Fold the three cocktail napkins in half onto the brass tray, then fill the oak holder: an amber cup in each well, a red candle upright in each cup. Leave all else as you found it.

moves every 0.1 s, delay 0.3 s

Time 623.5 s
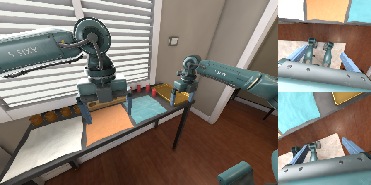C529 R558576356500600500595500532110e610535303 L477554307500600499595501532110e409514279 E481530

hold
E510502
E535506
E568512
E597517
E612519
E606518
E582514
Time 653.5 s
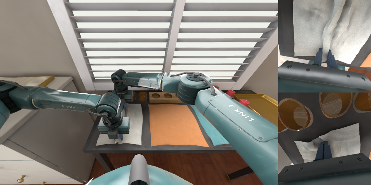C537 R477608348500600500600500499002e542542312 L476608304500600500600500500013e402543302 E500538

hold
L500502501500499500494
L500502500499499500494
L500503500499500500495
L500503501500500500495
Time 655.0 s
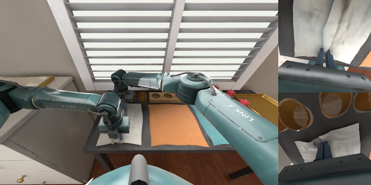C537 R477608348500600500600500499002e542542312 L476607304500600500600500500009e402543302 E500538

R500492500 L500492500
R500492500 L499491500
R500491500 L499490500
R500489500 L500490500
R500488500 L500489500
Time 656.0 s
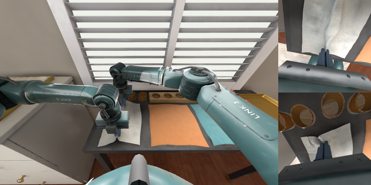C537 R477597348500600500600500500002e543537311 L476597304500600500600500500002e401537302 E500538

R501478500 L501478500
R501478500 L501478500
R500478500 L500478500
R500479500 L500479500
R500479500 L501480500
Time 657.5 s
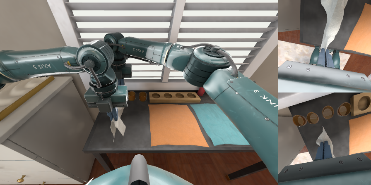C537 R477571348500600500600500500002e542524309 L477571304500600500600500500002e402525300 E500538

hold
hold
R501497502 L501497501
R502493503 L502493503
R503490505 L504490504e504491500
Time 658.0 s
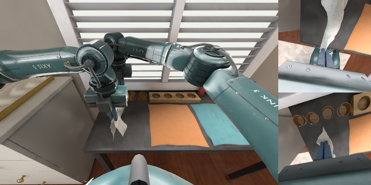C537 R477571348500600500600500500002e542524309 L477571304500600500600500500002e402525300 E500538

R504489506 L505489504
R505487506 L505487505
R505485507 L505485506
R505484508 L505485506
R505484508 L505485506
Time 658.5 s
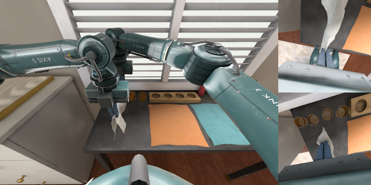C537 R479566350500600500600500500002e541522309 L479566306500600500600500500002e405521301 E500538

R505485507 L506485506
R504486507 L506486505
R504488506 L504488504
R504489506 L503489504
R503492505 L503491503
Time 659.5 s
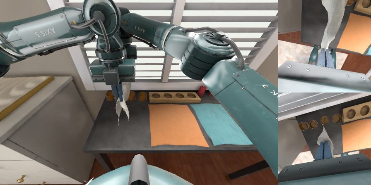C537 R483554356500600500600500500002e537516306 L483554311500600500600500500002e411516302 E500538

hold
B500498500
B500496500
R501500501500500500500 L500500499 B500494500
B500492500
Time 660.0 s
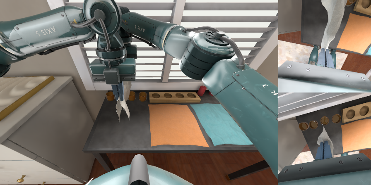C537 R483554356500600500600500500002e537517306 L483554311500600500600500500002e411516302 E500538

B500490500
B500488500
B500486500
B500484500
B500482500
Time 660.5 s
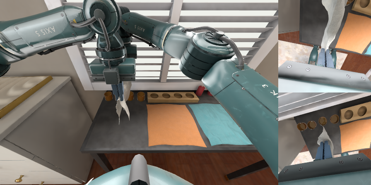C537 R483554356500600500600500500002e537517306 L483554311500600500600500500002e411516302 E500538

B500481500
B500479500
B500477500
B500475500
B500474500
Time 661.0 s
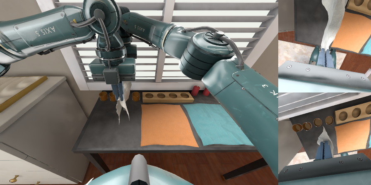C537 R483554356500600500600500500002e538517306 L483553311500600500600500500002e412516302 E500538

B500473500
B500471500
B500470500
B500468500
B500467500
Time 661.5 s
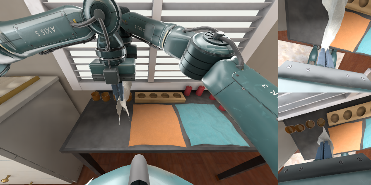C537 R483554356500600500600500500002e538517306 L483553311500600500600500500002e412516302 E500538

B500466501
B500465501
B501464500
B501462500
B500462500
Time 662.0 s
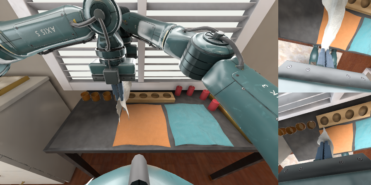C537 R483554356500600500600500500002e536517306 L483553311500600500600500500002e411516302 E500538

B500461500
B500461500
B500460500
B500460500
B500459500
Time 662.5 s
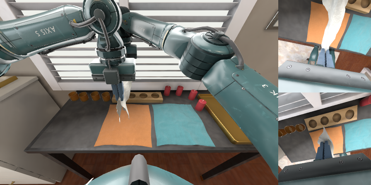C537 R483554356500600500600500500002e536517306 L483553311500600500600500500002e411516302 E500538

B500459500
B500459500
B500459500
B501459501
B501459501
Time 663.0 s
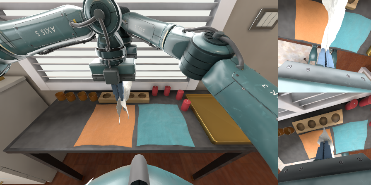C537 R483554356500600500600500500002e538517306 L483553311500600500600500500002e413516302 E500538

B500460500
B500460500
B500461500
B500461500
B500462500
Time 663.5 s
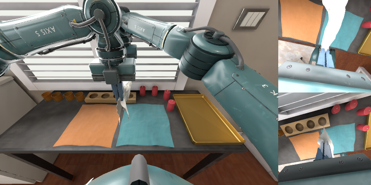C537 R483554356500600500600500500002e536517306 L483553311500600500600500500002e411516302 E500538

B500462500
B500463500
B500464500
B500465500
B500467500
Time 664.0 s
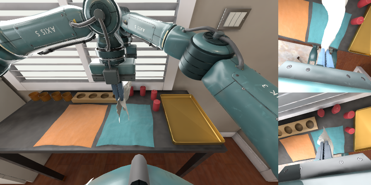C537 R483554356500600500600500500002e536517306 L483553311500600500600500500002e410516302 E500538

B501468500
B501469500
B500470500
B500472500
B500473501
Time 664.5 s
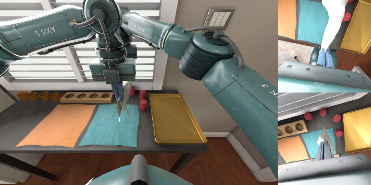C537 R483554356500600500600500500002e538517306 L483553311500600500600500500002e412516302 E500538

B500475501
B500476500
B500478500
B500480500
B500482500
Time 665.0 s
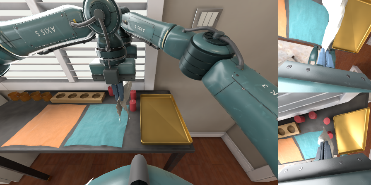C537 R483554356500600500600500500002e538517306 L483553311500600500600500500002e412516302 E500538

B500484500
B500485500
B500487500
B500489500
B500491500
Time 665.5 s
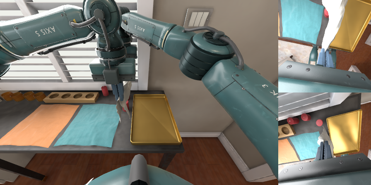C537 R483554356500600500600500500002e536517306 L483553311500600500600500500002e411516302 E500538

B500493500
B500495500
hold
hold
hold
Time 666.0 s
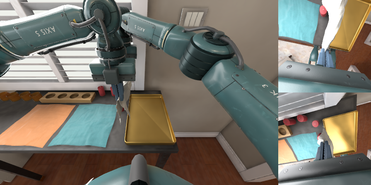C537 R483554356500600500600500500002e536517306 L483553311500600500600500500002e411516302 E500538

R500500500 L500500500
hold
hold
R501504501 L500504500
R501508501 L501509500
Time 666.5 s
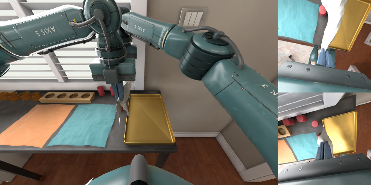C537 R483554356500600500600500500002e537516306 L483553311500600500600500500002e411516302 E500538

R502512501 L502512500
R502514501 L502514500
R503516501 L503516501
R503517502 L503517501
R503518502 L503518500
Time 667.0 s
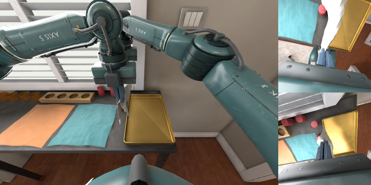C537 R484557356500600500600500500002e539519307 L484557311500600500600500500002e411518303 E500538

R503519501 L503518500
R505518501 L504518501
R505518501 L504518500
R505516501 L505517500
R505515501 L505514500500501500500
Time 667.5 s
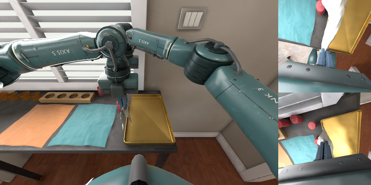C537 R486568357500600500600500500002e544523310 L486568312500600500600500500002e411523305 E500538

R507513501 L507513500
R509512501 L509512499
R511511500 L511511499
R514511500 L513511499
R515511501 L515510500
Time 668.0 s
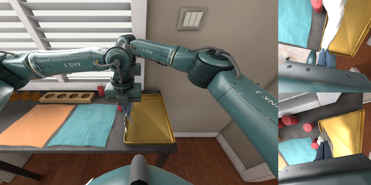C537 R489575357500600500600500500002e549527311 L489575312500600500600500499002e414526307 E500538

R516510501 L517510500e515500505
R517510501 L517510500
R517510500 L516509500
R516510500 L516509500
R515509501 L516510499
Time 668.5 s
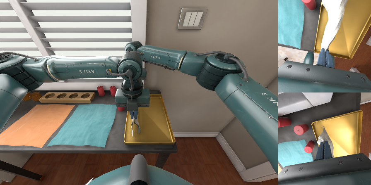C537 R497581357500600500600500500002e558530312 L497581312500600500600500499002e422528310 E500538

R516510501 L516510499
R516510500 L516510500
R516510501 L516510500
R516510501 L516510499
R516510500 L516509500
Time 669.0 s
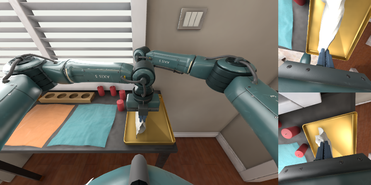C537 R505586357500600500600500500002e566532312 L505586312500600500600500499002e430530312 E500538

R515509501 L515509500
R514509501 L514509500
R513510500 L514510499
R513510500 L513510499
R512510501 L512510500
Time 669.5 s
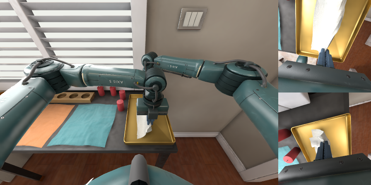C537 R514592357500600500600500500002e573535311 L514592312500600500600500499002e439533313 E500538

R512511501 L512510500
R512512500 L513511499
R512512501 L512512500
R510511501 L511511500
R509509501 L509510500
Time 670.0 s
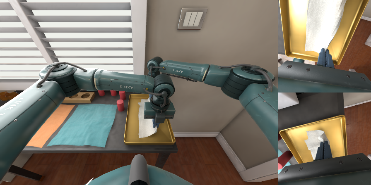C537 R520597357500600500600500500002e579538309 L520597312500600500600500499002e445536313 E500538

R508508500 L508508499
R506507500 L507506499
R505505501 L505505500
R503502501
L501500500
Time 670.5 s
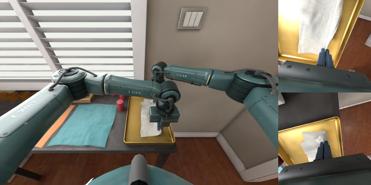C537 R525603356500600500600500500002e583540308 L525603312500600500600500499002e450539313 E500538

hold
hold
R500500501500500500510 L501500500500500500506
R501500501 L502500499500500500510
R502500500 L502500500
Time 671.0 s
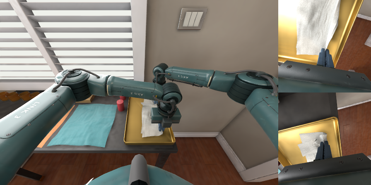C537 R526604357500600500600500500002e583540308 L526604312500600500600500499002e451540313 E500538

R503500500500500500506 L502500501500499500506
R503500500 L503500500
R503499500500500500506 L503499500500500500506
R503499500 L503499500
R503499500500500500504 L503499500500500500503
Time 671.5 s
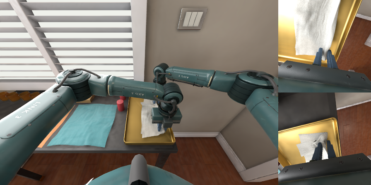C537 R527604357500600500600500500018e584540308 L527604312500600500600500500018e452540313 E500538

R502497500 L503497500
R502495500500500500503 L502495500500500500504
R502491499 L501491500
R502488499500500500504 L501488500500500500504
R501486500 L501487500
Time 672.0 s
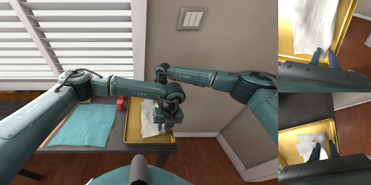C537 R528603357500600500600500500031e585540307 L528603312500600500600500500031e454539312 E500538

R500486500500500500507 L501486500500500500506
R498484499 L499483500
R496482498500500500506 L496482498500500500507
R493479496 L493479496
R491476495500500500507e496486500 L490477495500500500506
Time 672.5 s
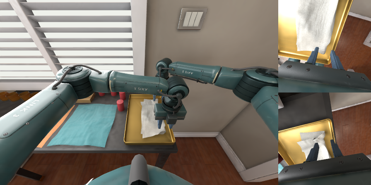C537 R529595357500600500600500500042e586536307 L529595312500600500600500500042e454535312 E500538

R488475494e493484501 L488476494
R488476494500500499506 L488476494500500500507
R488478494 L489477493
R489480494500500500507 L489480494500500500506
R492484495 L491485495
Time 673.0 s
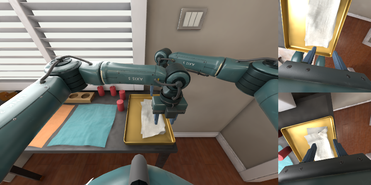C537 R524584354500600500600500500059e583529307 L524584309500600500600500500059e448529312 E500538

R494489496 L493489497
R497495498
R499498500
L500500500
hold
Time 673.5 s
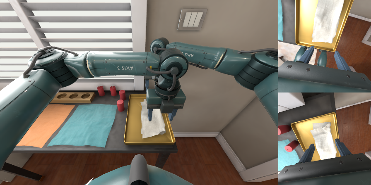C537 R520575352500600500600500500068e580526308 L519575307500600500600500500068e444525312 E500538

R499501500500500500488
R496505501
R492509503500500500479
R489513504
R486516504500500500486
